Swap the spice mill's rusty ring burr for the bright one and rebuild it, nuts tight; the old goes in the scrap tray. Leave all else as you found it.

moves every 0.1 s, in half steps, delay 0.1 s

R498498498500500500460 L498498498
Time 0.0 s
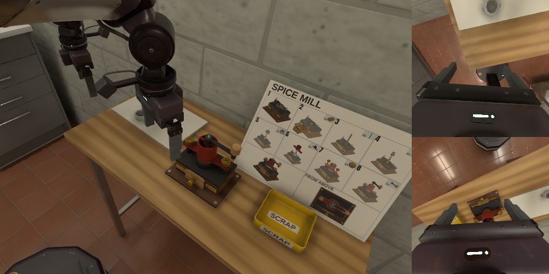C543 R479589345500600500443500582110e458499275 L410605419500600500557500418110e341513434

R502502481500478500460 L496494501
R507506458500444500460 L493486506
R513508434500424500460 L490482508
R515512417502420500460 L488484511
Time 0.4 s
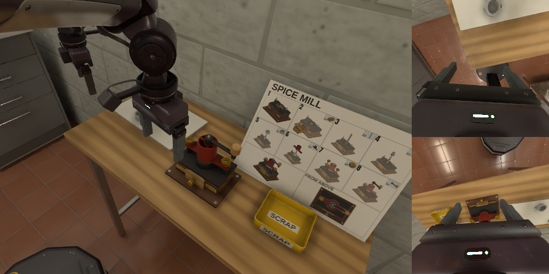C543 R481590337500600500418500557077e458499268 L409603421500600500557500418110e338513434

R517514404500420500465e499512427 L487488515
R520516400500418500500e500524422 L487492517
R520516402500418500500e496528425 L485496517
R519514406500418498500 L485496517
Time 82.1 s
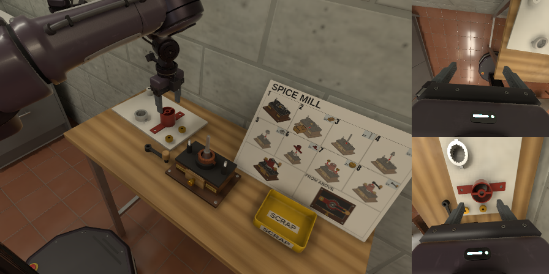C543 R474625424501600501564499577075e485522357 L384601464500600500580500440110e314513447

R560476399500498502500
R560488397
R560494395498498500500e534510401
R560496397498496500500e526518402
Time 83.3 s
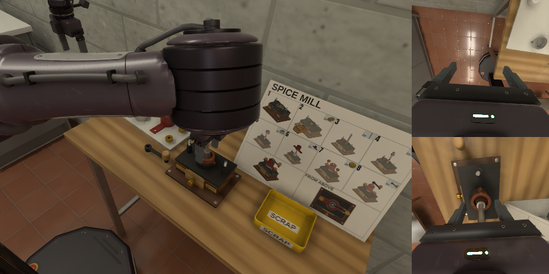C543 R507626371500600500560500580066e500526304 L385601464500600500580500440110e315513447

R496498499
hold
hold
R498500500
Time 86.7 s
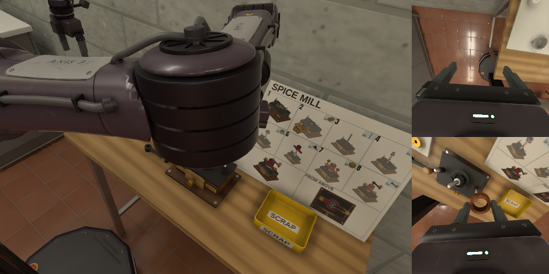C543 R528607356499600500597501475049e497525291 L385601464500600500580500440110e315514447

R574544445500606498500
R572544444500606498500
R572546446500606498500
R570550446500606500500e509512525
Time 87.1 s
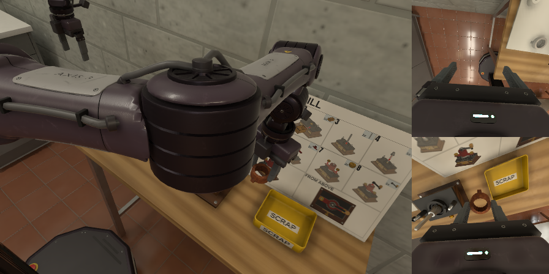C543 R543616345499600500556500417049e498529290 L385601464500600500580500440110e315513447

R565554451500606498500e511514530
R558558455500606498500e511522534
R540556469500606498500e510526537
R523546483500600498500e510524529
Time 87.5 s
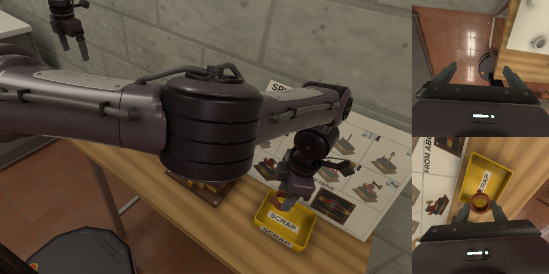C543 R558631334499600500467500406049e500534296 L385601464500600500580500440110e315513447

R507524494500560498500
R498504500502520500500
R496496501
hold
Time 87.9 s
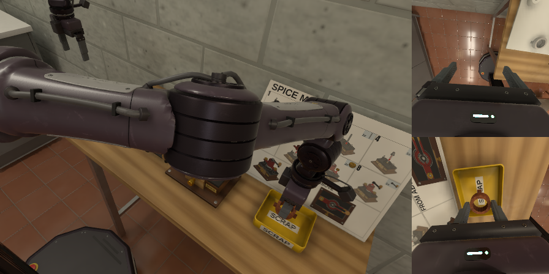C543 R560635334500600501442500418049e500536297 L385601464500600500580500440110e314513447

hold
hold
hold
R494496501
hold
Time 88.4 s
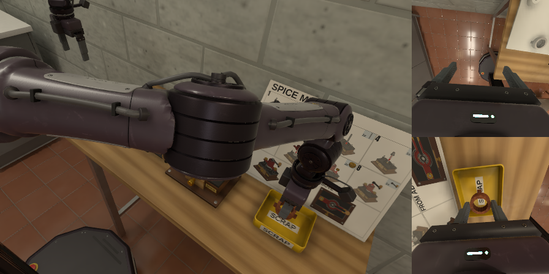C543 R560635334500600501442500418049e500536298 L385601464500600500580500440110e315513447

hold
hold
R496524499500498498500
R494552499
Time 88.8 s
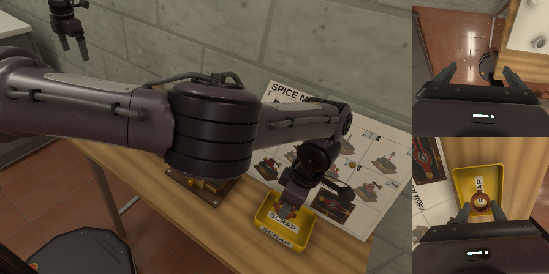C543 R560635334500600501443501418049e500536297 L385601464500600500580500440110e315513447

R494550499
R496534499500500500513
R496516499
hold
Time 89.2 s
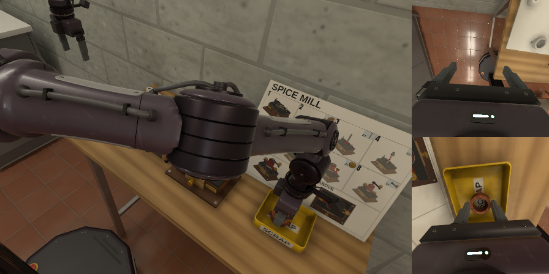C543 R559646334500600500443500418049e501541300 L385601464500600500580500440110e315513447

R496498499
hold
hold
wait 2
R494470501
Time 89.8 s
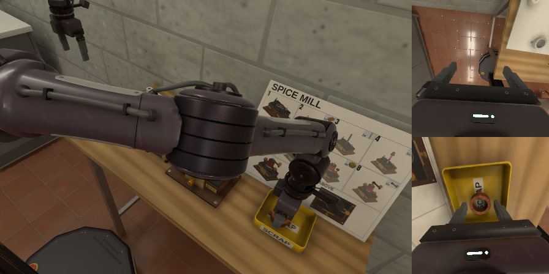C543 R559646334500600500443500418062e501541301 L385601464500600500580500440110e315513447

R489442506500500500504
R465426528
R441422549500502500500
R427422562
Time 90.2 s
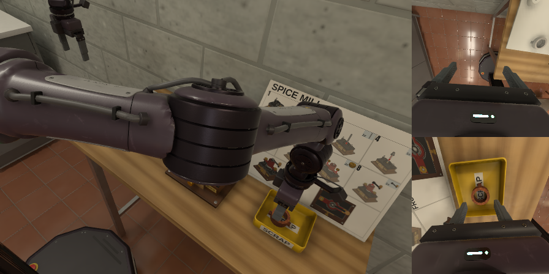C543 R556636337500600500443500418062e500537296 L385601464500600500580500440110e315513447

R420426568
R417430571498502502500
R417432571e504478518
R415436573500502500500e504462528
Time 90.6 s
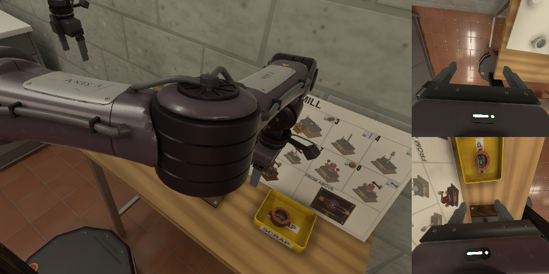C543 R539620351500600500442501418066e499533292 L385601464500600500580500440110e315513447

R414440576500502500500e504454538
R411448574e503452551
R408460577500502502500e501450561
R407476581e500460569
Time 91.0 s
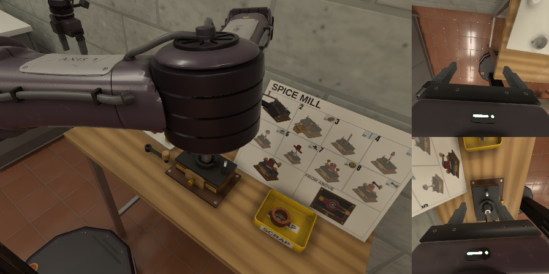C543 R521607368501600500441501419066e499524298 L385601464500600500580500440110e315513447

R405490583500502502500e501474580
R405506582e500486586
R407518581500502500500e496494589
R406530579e490502598
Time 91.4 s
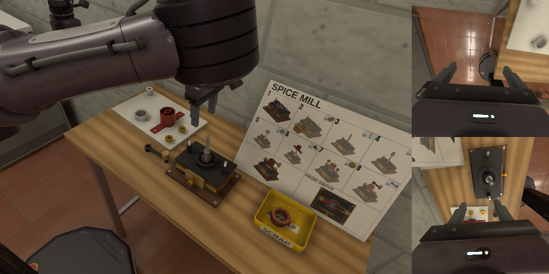C543 R497605389500600500440500420066e498517320 L385601464500600500580500440110e315513447

R408538577e484510599
R412542576502502502500e478518601
R414544576e472524600
R414546576e462528602
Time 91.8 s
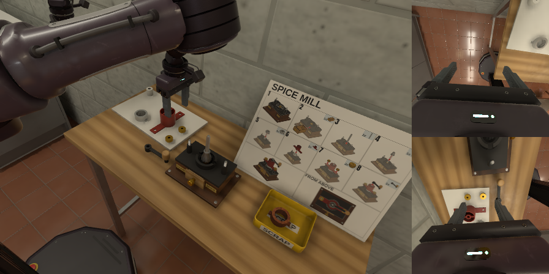C543 R477614406500600500438500421066e494520341 L384601464500600500580500440110e315513447

R412546576502502500500e452532602
R414548576e445538598
R415550573e438540591
R420556568500502502500e433544582
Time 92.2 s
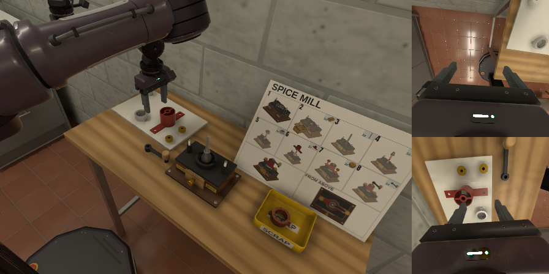C543 R460624422501600500438500422066e485526358 L384601464500600500580500440110e315513447

R431562560e429546572
R453560541502502500500e445544550
R474550520
R491528506
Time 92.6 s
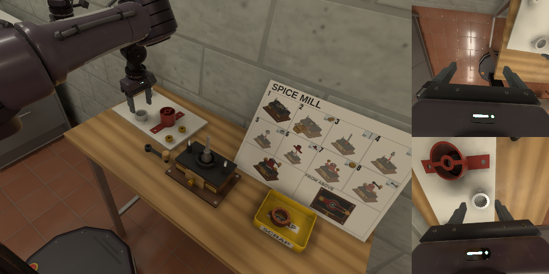C543 R445637435500600499436500423066e471535373 L384601464500600500580500440110e315513447

hold
hold
hold
hold
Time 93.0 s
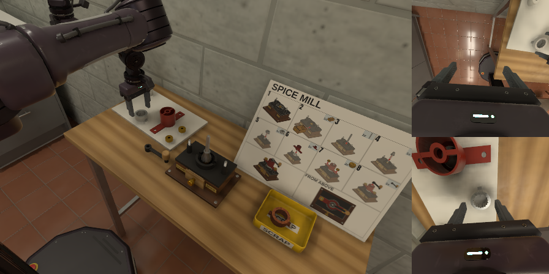C543 R443641436500600500436500423066e469538374 L384601464500600500580500440110e315513447

hold
R503498495
hold
R503498495
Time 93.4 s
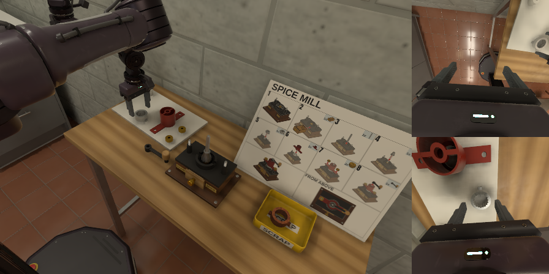C543 R444641436500600500436500423066e469538374 L384601464500600500580500440110e315513447

hold
hold
R501504494500502500500
R500510492
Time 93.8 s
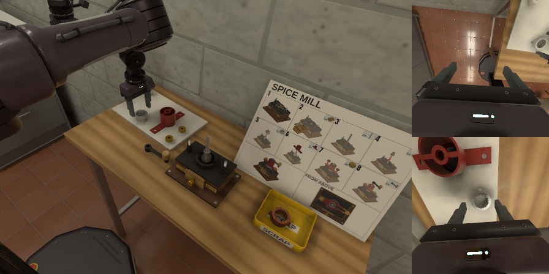C543 R444641436500600500436500423066e470538374 L384601464500600500580500440110e315513447

R500512492
R501512496500500500460
R501508496500500500460
R499502496500500500460
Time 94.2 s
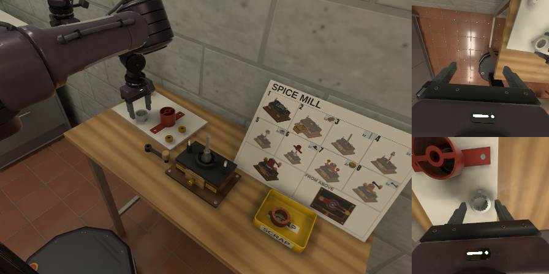C543 R444643435500600500436500423066e470539374 L384601464500600500580500440110e315513447

hold
R501498496500500500460
R501498496500500500490
R501498496500500500490
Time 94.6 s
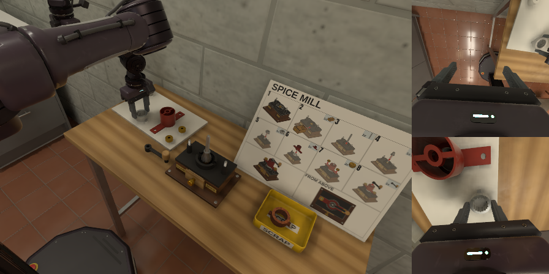C543 R444644435500600500436500423049e470540374 L384601464500600500580500440110e315513447

R499498496500500500490
hold
hold
hold
R502498498
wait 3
R509470486
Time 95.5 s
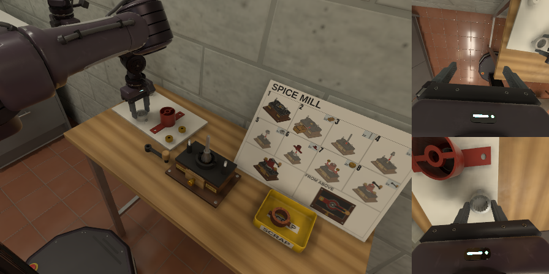C543 R444644435500600500436500423049e470540374 L384601464500600500580500440110e315513447

R523440473
R545424452
R565426429500498500500
R575432419e567450418
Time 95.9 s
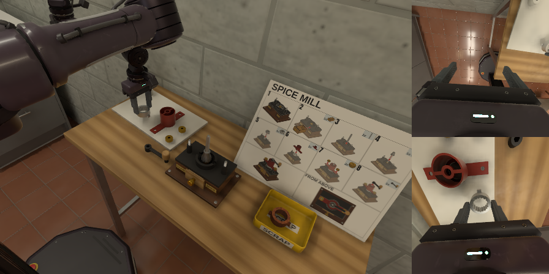C543 R449634430501600500436500423049e477533368 L384601464500600500580500440110e315513447

R578438416e557456414
R578442416498498500500e550466410
R578446416e543466403
R580448416500498500500
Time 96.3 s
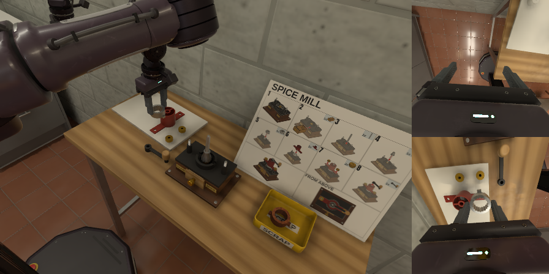C543 R467620412500600500437500423049e492523347 L384601464500600500580500440110e315513447

R582446413
R579446412e514470403
R580448414498498500500e505468407
R582452413e502486405
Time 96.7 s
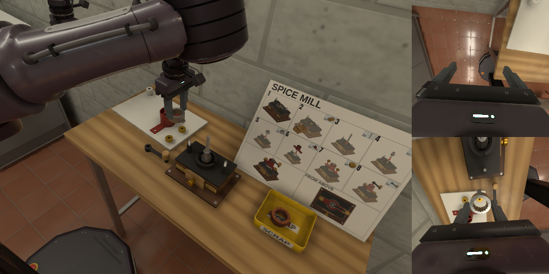C543 R487607391500600500438500422049e498515318 L385601464500600500580500440110e314513447

R580462414e500502412
R570482426500498498500e498510431
R557504441
R533536464
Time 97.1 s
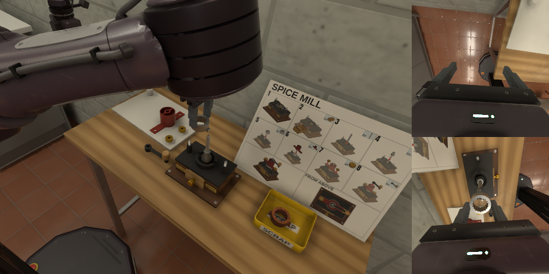C543 R502601376500600501439500421049e498517303 L385601464500600500580500440110e315514447

R510564488
R500576498
R498576500
R498568498
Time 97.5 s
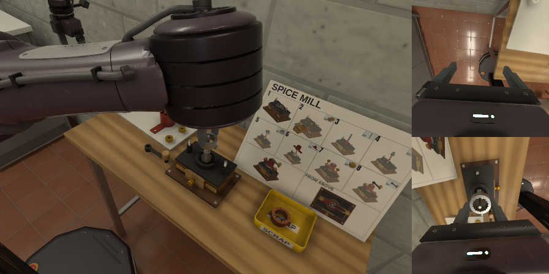C543 R507616371500600500439500421049e500523302 L385601464500600500580500440110e315513447

R497554497
R498528498
hold
hold
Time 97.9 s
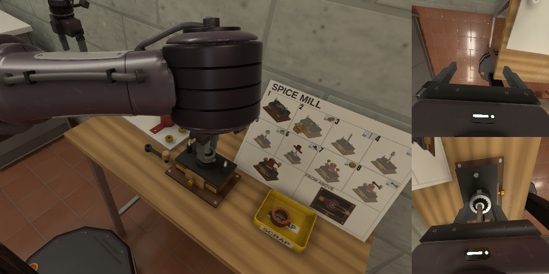C543 R507626371500600500439500421049e500526304 L385601464500600500580500440110e315513447

R498496498
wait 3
R496498499
hold
hold
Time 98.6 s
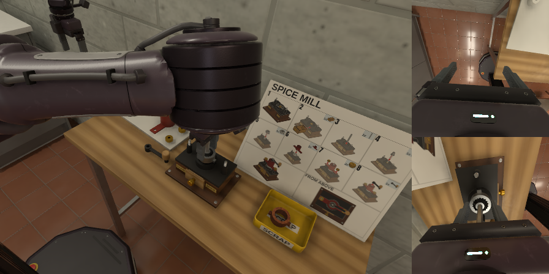C543 R507626371500600500439500421049e500526303 L385601464500600500580500440110e315514447

R498496500
hold
R498500498
R498504498500498500500
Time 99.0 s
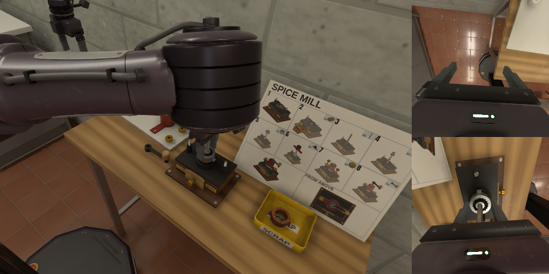C543 R506626371500600500439500421049e500526304 L385601464500600500580500440110e315514447

R500504500e503512505
R500502500
hold
R498500498
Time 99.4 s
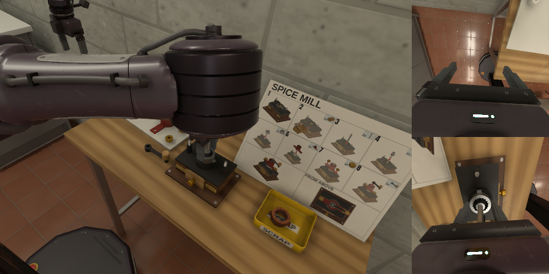C543 R507627372500600500440500420049e501528304 L385601464500600500580500440110e315513447

hold
R498500498
hold
hold
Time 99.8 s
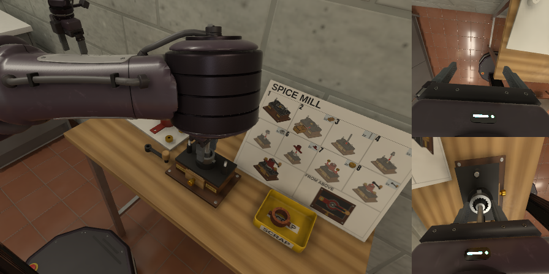C543 R506628372500600500440500420049e501528304 L385601464500600500580500440110e315513447

R498498498
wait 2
R498502498
R498508498500500500517
R498506498
hold
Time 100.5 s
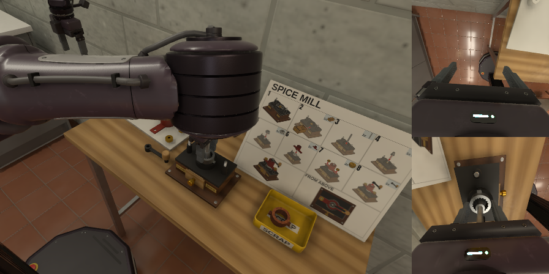C543 R506629372500600500440500420049e501528304 L385601464500600500580500440110e315513447

hold
hold
hold
hold
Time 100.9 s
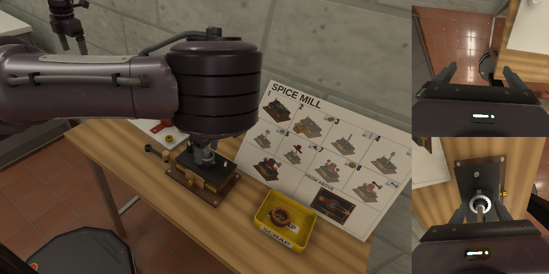C543 R506629372500600500440500420066e501528304 L385601464500600500580500440110e315513447

hold
R500470498500476500500
R498440498500448500509
R495410505500428500500
R488394513500414500500
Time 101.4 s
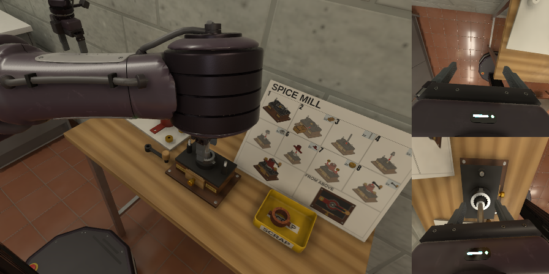C543 R506623372500600500456500410066e500526303 L385601464500600500580500440110e315513447

R478400531500408500500
R466420552500408500500e493450553
R453452575500408500500e491452582
R443484590500408498500e488464599
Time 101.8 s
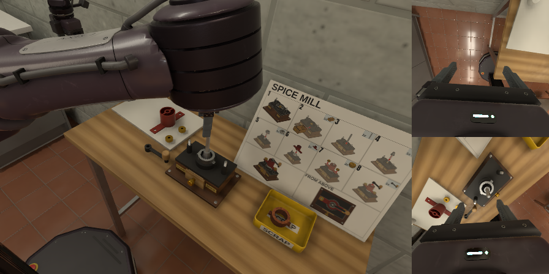C543 R502602379500600501523501403075e499517306 L385601464500600500580500440110e315513447

R438516595500408498500
R438534595500408500500
R440544592500408502500
R442548592500408500500
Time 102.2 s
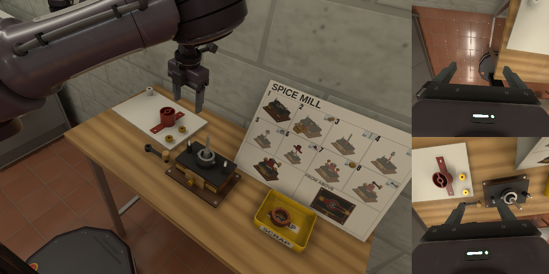C543 R489604400500600500582499442075e495512329 L384601464500600500580500440110e315514447

R445554589502408500500e456510610
R446562585502408500500e450516603
R452570574502408500500e450532592
R462576561502408500500e457554579
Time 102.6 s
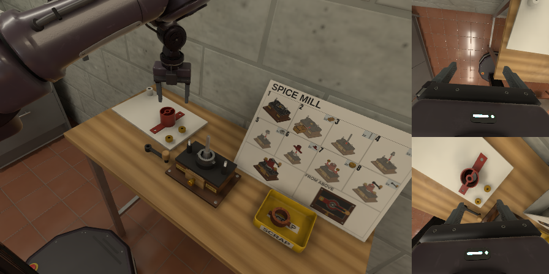C543 R476616420500600499599500510075e486514353 L384601464500600500580500440110e315513447

R477570538502408502500e474560552
R491556516502414502500e486546530
R501532504502448500500e493526514
R502508498502484500500
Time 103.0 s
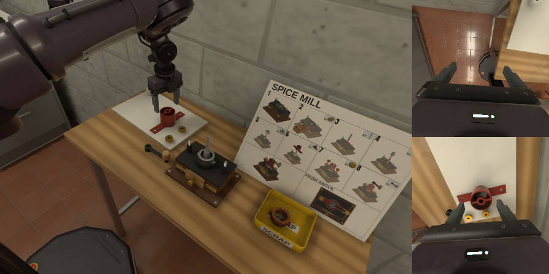C543 R470631430500600499569501572075e479524364 L384601464500600500580500441110e314513447

R501498496
hold
hold
hold
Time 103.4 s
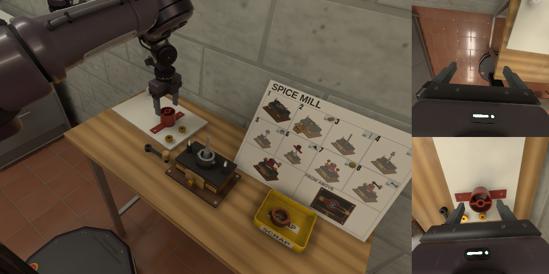C543 R470633430500600500564500577075e479525365 L384601464500600500580500440110e314513447

hold
R503500495
hold
hold
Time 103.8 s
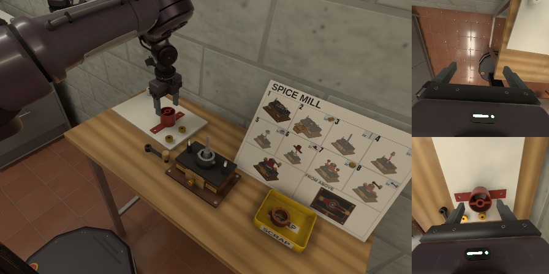C543 R471633430500600500564500577075e479525364 L384601464500600500580500440110e314513447

hold
R499520496
R499542496
R501550496e493546514
R502546498500500500460e498550509
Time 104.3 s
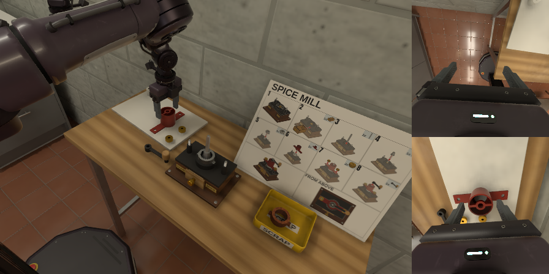C543 R471639430500600500564500577075e479531366 L384601464500600500580500440110e314513447

R499528496500500500460
R499506496502500500460
hold
hold
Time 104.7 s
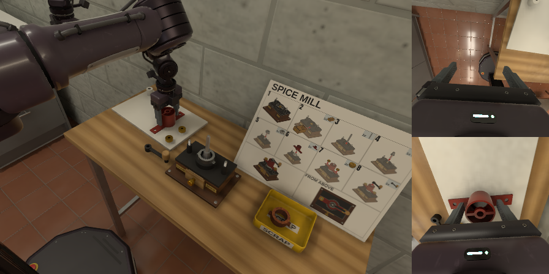C543 R471644430500600500564500577075e479535366 L384601464500600500580500440110e314513447

R501498496500500500460
R502500498500500500490
R502498498500500500490
R499498496500500500490
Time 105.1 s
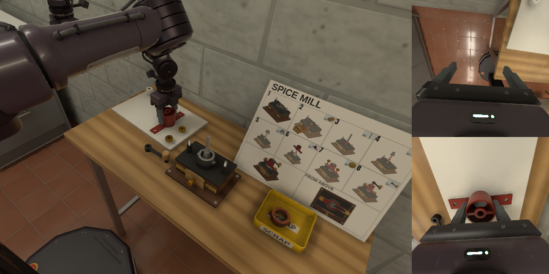C543 R471644430500600501564500577058e479534366 L384601464500600500580500440110e314513447

hold
hold
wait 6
R505470487500518500500
R513442475500538500500
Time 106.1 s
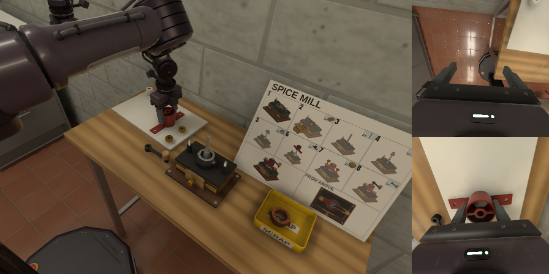C543 R471643429500600500566500575058e479534366 L384601464500600500580500440110e314513447

R527426453500548500500
R540422430500552500500
R548426418500554502500
R551432412498554502500
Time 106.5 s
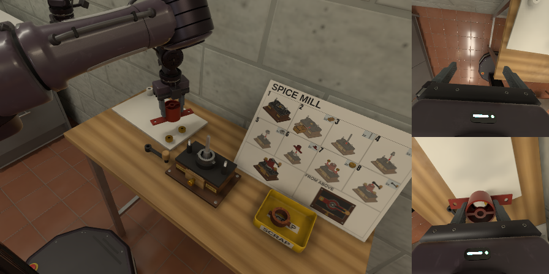C543 R478627418501600501589499546058e489527353 L384601464500600500580500440110e314513447

R553436411498554500500
R551438412498554500500
R552438409498552500500e517474408
R552440409500552500500e508468410
